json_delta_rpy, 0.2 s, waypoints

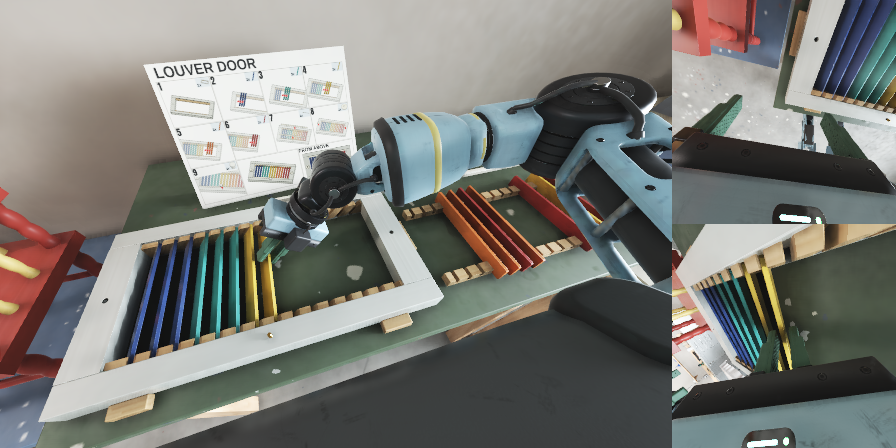R 463 42 878, -1 64 -76, 0 -76 -64, 16. L 341 351 1029, 0 0 -100, 0 -100 0, 110. Base. Camera 204 -21 1257, 61 -18 -77, -28 -96 0

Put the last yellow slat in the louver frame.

{"right": {"position": {"x": -3.3, "y": -124.7, "z": 38.8}, "rotation": {"roll": -5.8, "pitch": -0.4, "yaw": -0.2}}, "left": {"position": {"x": -0.3, "y": 0.0, "z": 0.5}}, "base": {"forward": 0.0, "left": -0.2, "turn_left": 0.0}}
